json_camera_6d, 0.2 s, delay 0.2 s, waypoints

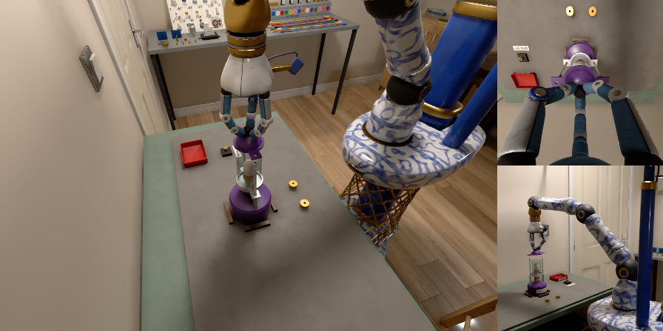R -1 -74 481, 1 71 70, -22 69 -69, 12, tips 0 -14 146, 12 7 146, -12 7 146. Base. Camera 567, -2 -71 -70
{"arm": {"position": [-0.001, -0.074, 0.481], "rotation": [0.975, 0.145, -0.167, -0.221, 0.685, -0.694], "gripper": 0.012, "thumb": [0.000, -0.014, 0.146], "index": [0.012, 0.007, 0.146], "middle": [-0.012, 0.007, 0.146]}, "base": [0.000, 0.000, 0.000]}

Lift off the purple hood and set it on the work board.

{"arm": {"position": [0.009, -0.075, 0.472], "rotation": [0.976, 0.141, -0.167, -0.218, 0.683, -0.698], "gripper": 0.000, "thumb": [0.000, 0.001, 0.137], "index": [-0.009, -0.005, 0.132], "middle": [0.009, -0.005, 0.132]}, "base": [0.000, 0.000, 0.000]}
